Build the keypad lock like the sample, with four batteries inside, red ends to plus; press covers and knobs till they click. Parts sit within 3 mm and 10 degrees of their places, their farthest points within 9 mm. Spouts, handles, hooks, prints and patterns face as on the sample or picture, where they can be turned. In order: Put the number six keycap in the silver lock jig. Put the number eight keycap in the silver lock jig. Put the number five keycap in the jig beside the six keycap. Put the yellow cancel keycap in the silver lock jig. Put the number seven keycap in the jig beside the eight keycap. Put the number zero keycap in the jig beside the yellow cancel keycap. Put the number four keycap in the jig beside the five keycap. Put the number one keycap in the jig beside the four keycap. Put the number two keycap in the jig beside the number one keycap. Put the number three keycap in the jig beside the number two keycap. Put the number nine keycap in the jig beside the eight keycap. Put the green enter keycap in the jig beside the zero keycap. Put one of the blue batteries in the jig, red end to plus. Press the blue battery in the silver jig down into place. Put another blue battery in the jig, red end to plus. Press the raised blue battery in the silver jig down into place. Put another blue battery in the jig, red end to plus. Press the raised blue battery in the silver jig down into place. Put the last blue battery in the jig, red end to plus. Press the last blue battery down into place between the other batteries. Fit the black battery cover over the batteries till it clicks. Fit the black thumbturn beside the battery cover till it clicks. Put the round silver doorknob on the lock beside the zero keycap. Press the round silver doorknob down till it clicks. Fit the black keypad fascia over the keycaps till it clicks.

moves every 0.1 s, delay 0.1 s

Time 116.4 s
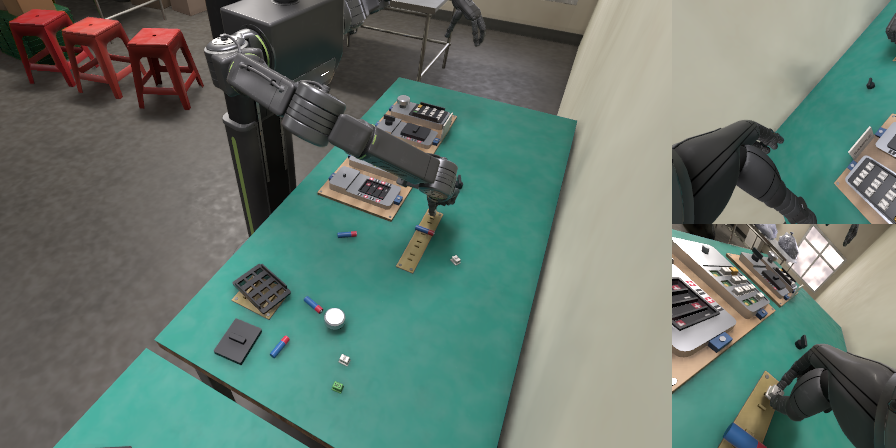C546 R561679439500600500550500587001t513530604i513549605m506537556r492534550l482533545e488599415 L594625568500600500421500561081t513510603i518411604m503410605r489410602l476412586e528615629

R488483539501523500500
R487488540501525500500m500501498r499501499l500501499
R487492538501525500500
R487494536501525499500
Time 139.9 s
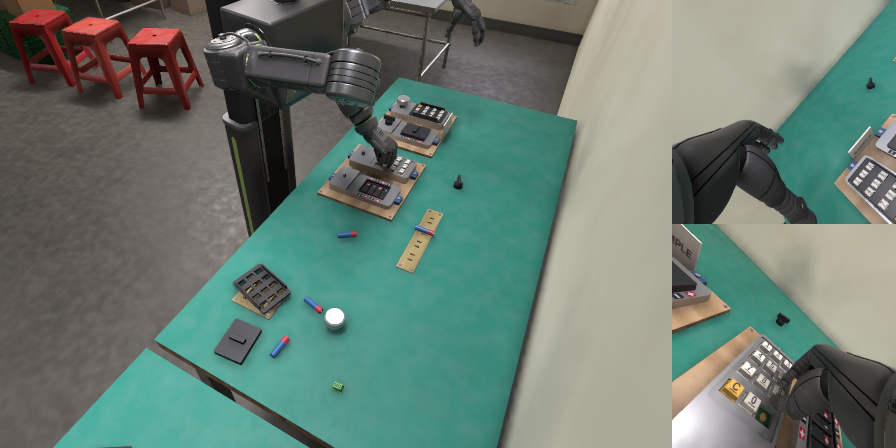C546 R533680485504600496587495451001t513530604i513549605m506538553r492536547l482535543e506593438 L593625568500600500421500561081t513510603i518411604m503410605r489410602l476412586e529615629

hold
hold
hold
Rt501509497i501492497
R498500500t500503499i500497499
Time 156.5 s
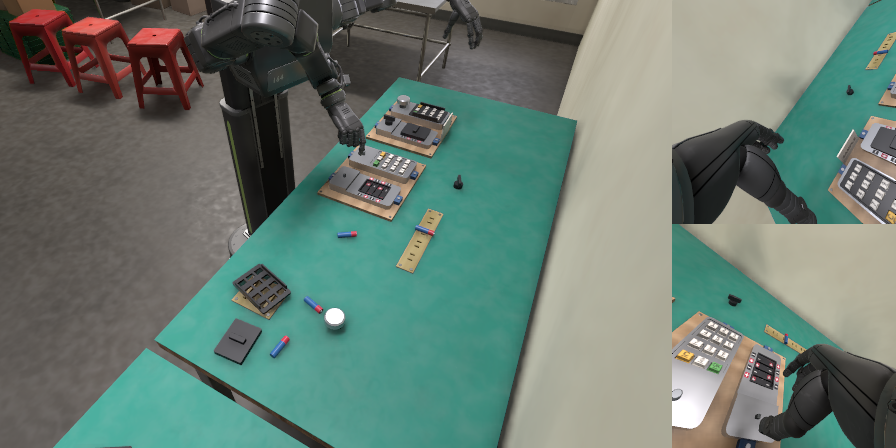C546 R507660471501600498564498423038t513504604i513574605m505537562r492534555l482533550e464566440 L590625564500600500431500572081t513510603i518411604m503410605r489410602l476412586e535615634

R478508428500522500500e457506471
R478509428500523501500e455512470
R478509427500523501500e455513473
R478509427500523501500e458513477
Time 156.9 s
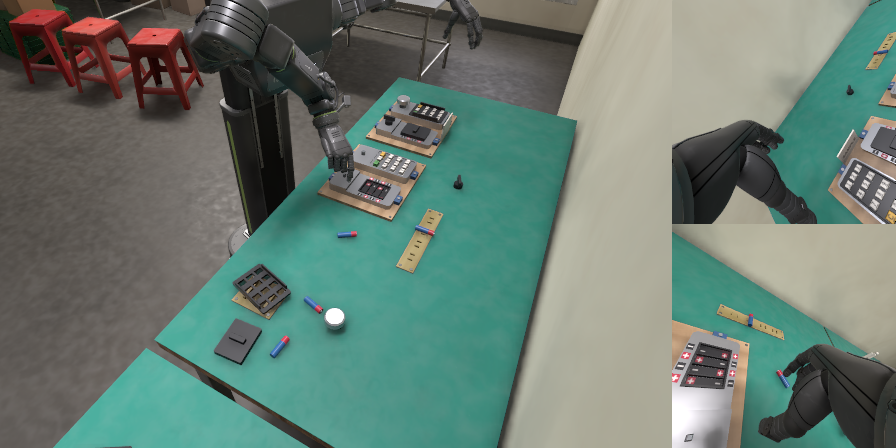C546 R501663449501600499543499410039t513504604i513574605m505537562r492534555l482533550e449568430 L590625564500600500431500572081t513510603i518411604m503410605r489410602l476412586e535615634

R478509426499522500500
R478509427499522500500e459520481
R478509427499522500500e461524482
R478509426499523500500e463527484
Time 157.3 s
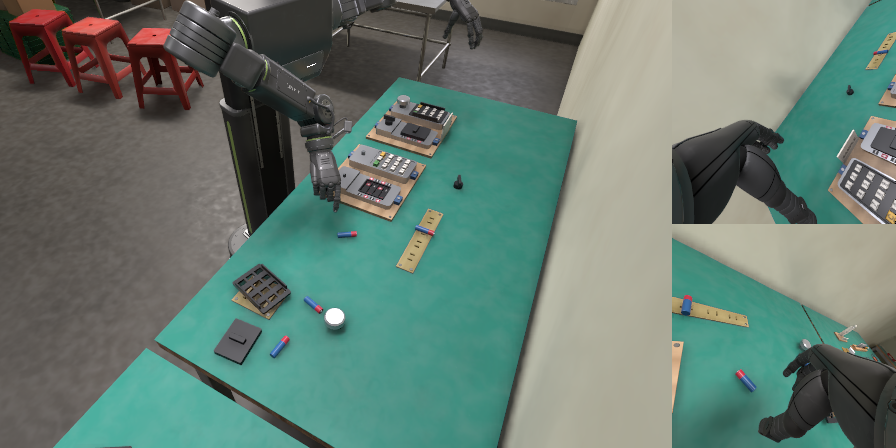C546 R495665426500600499521499402039t513504604i513574605m505537562r492534555l482533550e436573424 L590625564500600500431500572081t513510603i518411604m503410605r489410602l476412586e535615634

R478509426500523500500e465532485
R478509426500523500500
R478509426500523500500e477530490
R478509426499522500500e486526493
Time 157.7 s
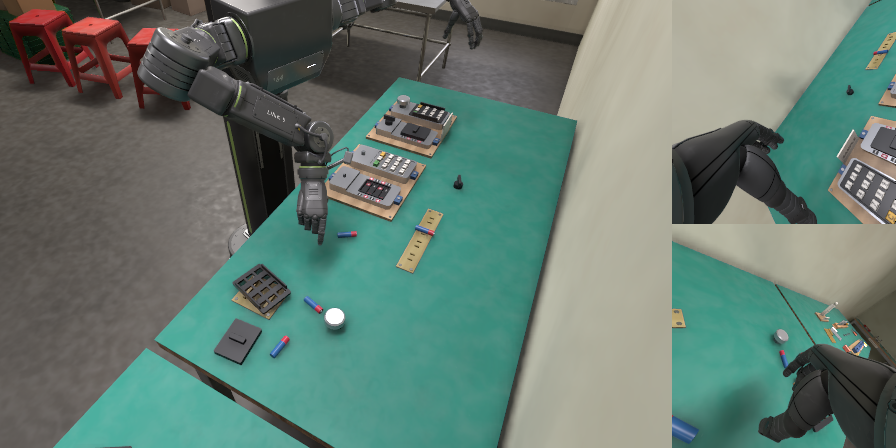C546 R489668403500600500496500400039t513504604i513574605m505537562r492534555l482533550e426582420 L590625564500600500431500572081t513510603i518411604m503410605r489410602l476412586e535615634

R477509427499522500500
R478509427499522500500e500525495
R478509427499523500500e505529495
R478509427499523500500e514528496
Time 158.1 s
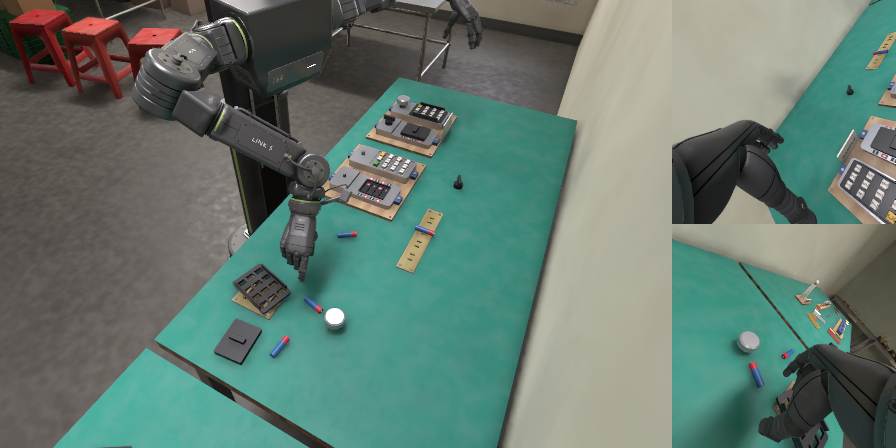C546 R482671380500600500473500404039t513504604i513574605m505537562r492534555l482533550e425590418 L590625564500600500431500572081t513510603i518411604m503410605r489410602l476412586e535615634

R478510428500522500500e522527498
R480513431499519500500e527534499
R482517439499515500500e530538501 Le500498500
R486523458
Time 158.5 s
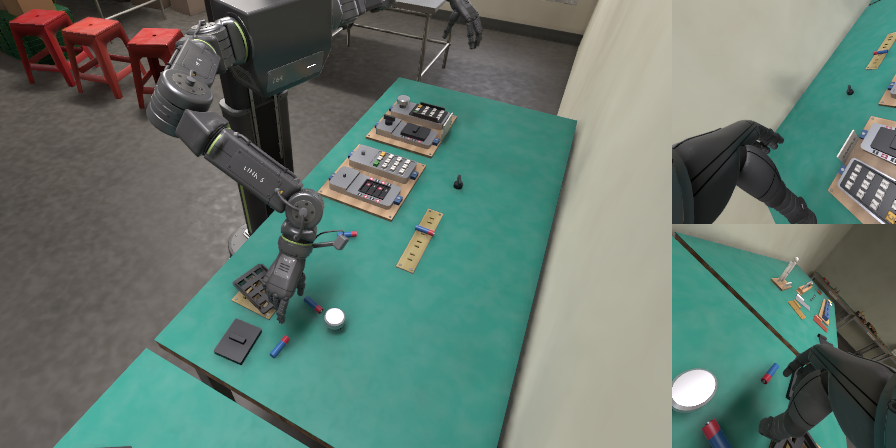C546 R476674357500600501451501413039t513504604i513574605m505537562r492534555l482533550e432600418 L590625564500600500431500572081t513510603i518411604m503410605r489410602l476412586e535615634

R491527477499505500500
R496521491
hold
R499505500
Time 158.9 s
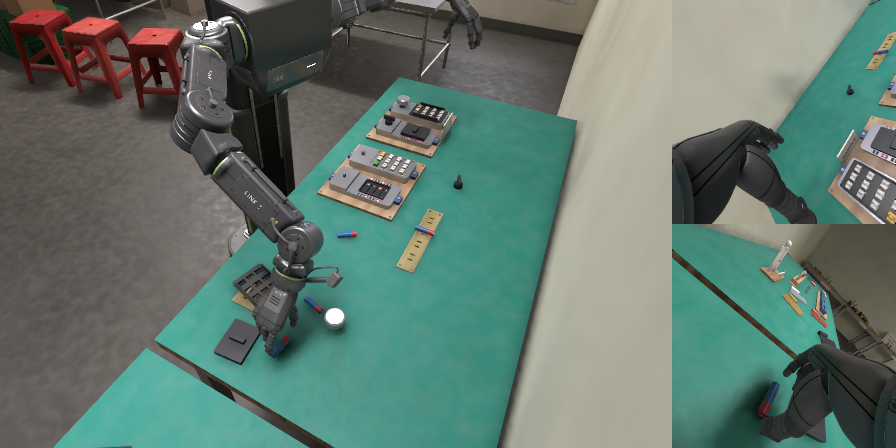C546 R473682349500600500446500416039t513504604i513574605m505537562r492534555l482533550e436607418 L590625564500600500431500572081t513510603i518411604m503410605r489410602l476412586e535615634

hold
hold
hold
hold
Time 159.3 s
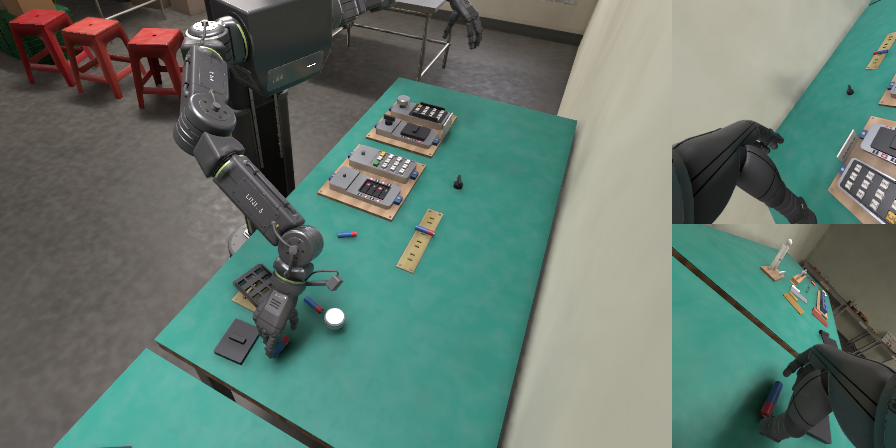C546 R473682349500600500446500416039t513504604i513574605m505537562r492534555l482533550e436607418 L590625564500600500431500572081t513510603i518411604m503410605r489410602l476412586e535615634

hold
hold
R500499501
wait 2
R497505501
R494510500500501500500
R494513500
R495513500
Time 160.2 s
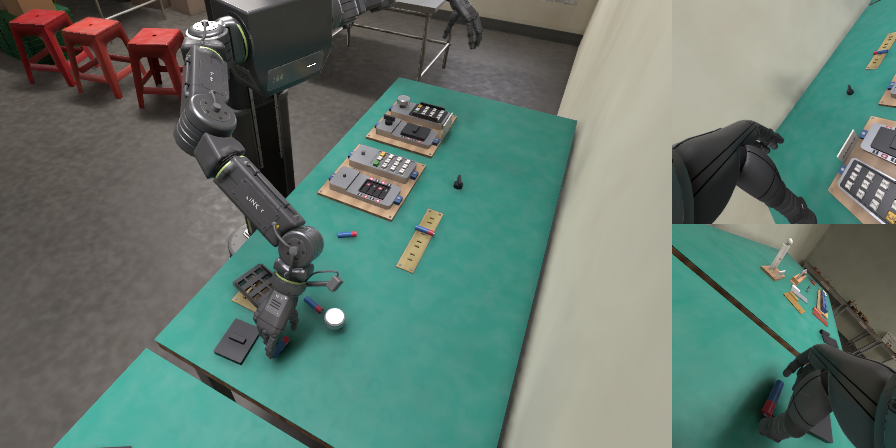C546 R473684349500600500446500416039t513504604i513574605m505537562r492534555l482533550e437609418 L590625564500600500431500572081t513510603i518411604m503410605r489410602l476412586e535615634

hold
hold
hold
hold
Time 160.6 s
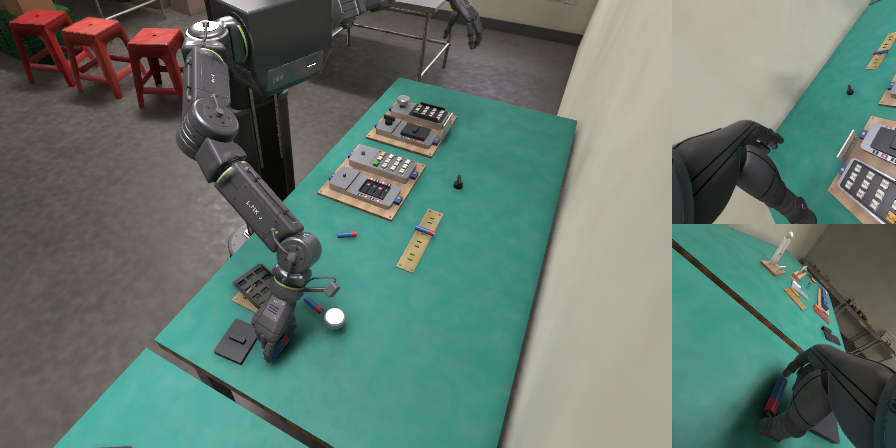C546 R472687349500600500445500416039t513504604i513574605m505537562r492534555l482533550e437610419 L590625564500600500431500572081t513510603i518411604m503410605r489410602l476412586e535615634

R499500501
hold
Rt500505500i500497500
Rt500507500i500495500
Rt500507500i500495500
Rt500505500i500495500
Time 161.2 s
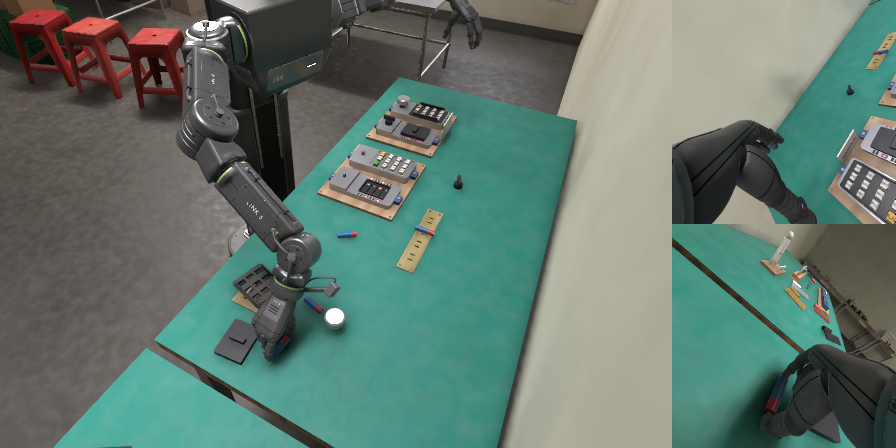C546 R472687349500600500445500416031t513510604i513570605m505537562r492534555l482533550e437610419 L590625564500600500431500572081t513510603i518411604m503410605r489410602l476412586e535615634

Rt500502500i500497500
Rt500506500i500493500m500500499r500500499l500500499
Rt501510499i501489499m500500497r500500497l500500498
Rt501512499i501488499l501500498
R499498501t501513499i501487499m500500497r500500498l501500498
R499489501m500500497r500500498l501500498
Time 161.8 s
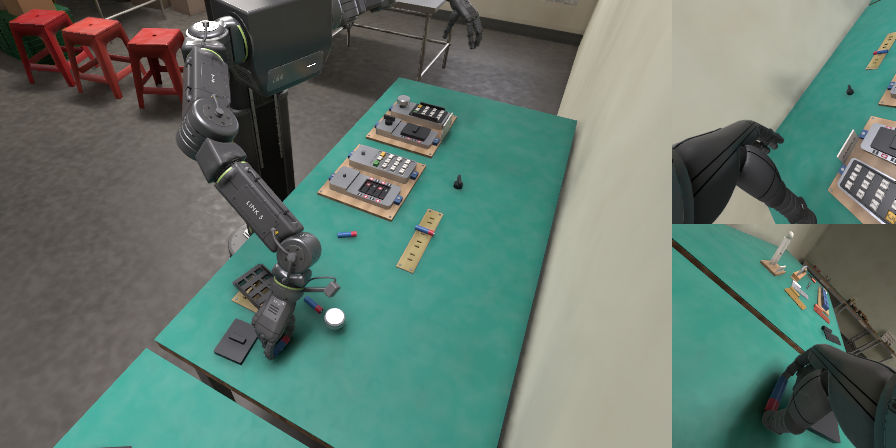C546 R472687349500600500445500416028t513512604i513568605m505537559r492534553l483533548e437610419 L590625564500600500431500572081t513510603i518411604m503410605r489410602l476412586e535615634

R501479503500498500500i501487498r500500498l500500498
R506475512500492500500i501488498m500500497r500500498l500500498
R511477523500485500500t500511499i501489499r500500498l500500498
R514483530500479500500i501490499m500500498r500500498e470482497
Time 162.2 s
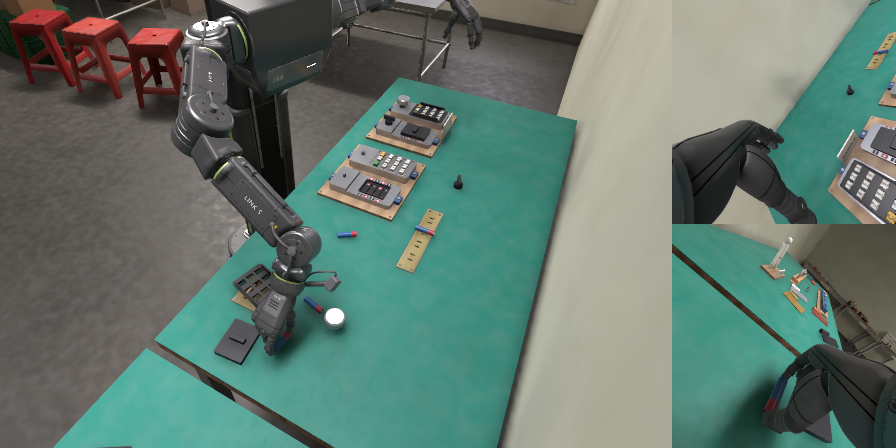C546 R473682351500600500449500414028t513512605i513567605m505537556r492534550l483533545e432605418 L590625564500600500431500572081t513510603i518411604m503410605r489410602l476412586e535615634

R515489532500476500500t501510499i501491499m500500498r500500498l500501499
R515493532501474499500m500501498r499501498l500501499
R516495531501474499500
R515496531501474499500t500511499l500501499
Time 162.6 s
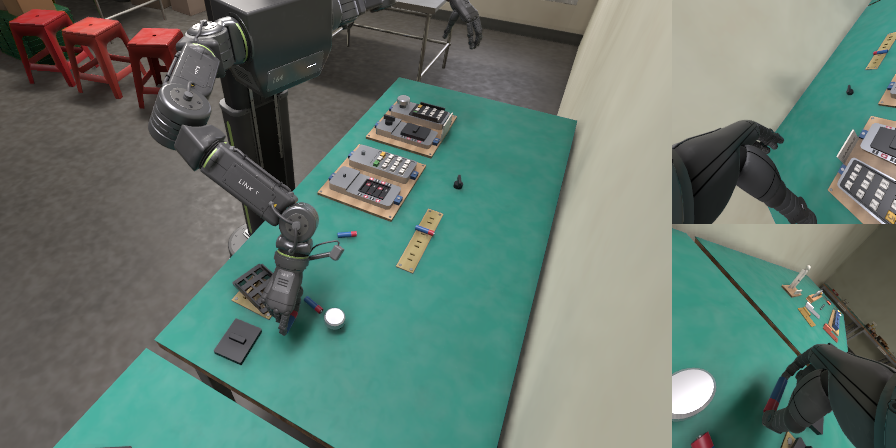C546 R477678359499600499469499405028t513511605i513567605m505537554r492534548l482534544e425602417 L590625564500600500431500572081t513510603i518411604m503410605r489410602l476412586e535615634

R515497530500474500500e480501500
R515497530500474500500
R515497530500474500500i501490499r500501499l500501500
R515497530501474500500
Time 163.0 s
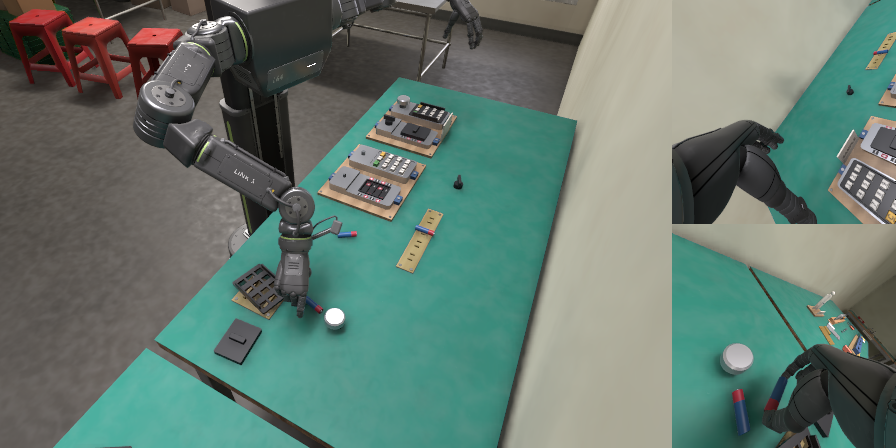C546 R483677370500600500501500400028t512512605i513568605m505538553r491535548l482535543e418601417 L590625564500600500431500572081t513510603i518411604m503410605r489410602l476412586e535615634

R514497530501474500500
R515497530500474500500
R515497530500474499500
R515497530500474499500
